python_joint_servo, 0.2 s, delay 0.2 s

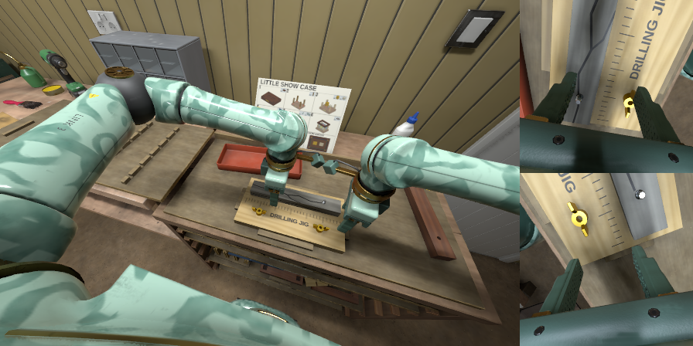R joints 89 38 -91 120 115 -107 36, 396 -128 112, 1 0 -100, 99 -17 1, 57. L joints 98 23 -102 106 116 -93 21, 425 57 105, -1 -1 -100, -100 0 1, 65. Torso joints 332. Base. Head 17 50. Camera 142 22 523, 61 19 -77, 29 -96 0
right.servo_j([1.560, 0.657, -1.590, 2.091, 2.011, -1.860, 0.624])
right.gripper.move(0.057)
left.servo_j([1.718, 0.397, -1.781, 1.847, 2.033, -1.630, 0.371])
left.gripper.move(0.065)
torso.move(0.332)
base.move(0.000, 0.000, 0.000)
head.move(0.297, 0.873)

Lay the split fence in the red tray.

right.servo_j([1.544, 0.858, -1.562, 2.050, 2.010, -1.838, 0.691])
right.gripper.move(0.072)
left.servo_j([1.637, 0.298, -1.777, 1.661, 1.977, -1.604, 0.285])
